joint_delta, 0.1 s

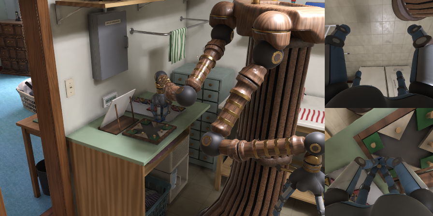R joints -46 57 118 127 -47 -90 -65, 396 -418 75, 0 -1 -100, 92 -40 1, 9, tips 0 -14 178, 15 0 178, 0 15 178, -13 0 179. L joints 10 38 103 130 -41 -113 -45, 80 623 136, 0 0 -100, 0 -100 0, 195, tips 0 110 179, 110 0 179, 0 -110 179, -110 0 179. Torso joints 564. Base. Camera 823 1430 959, -21 -89 -39, -97 23 1

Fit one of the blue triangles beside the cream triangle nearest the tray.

R469500507496505502478491t500507496i488500493m500488493r512500493 L499500501499500501500500 T501 B500500500
